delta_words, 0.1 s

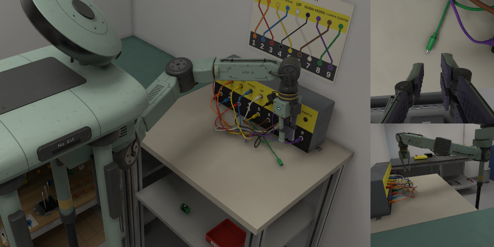R 377 875 1182, 8 99 -12, 81 0 59, 21. Base. Camera 997, 2 58 82, 100 -3 0

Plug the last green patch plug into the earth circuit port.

R left 1 down 30 near 3 tipnear 1 cw 21 B500500500
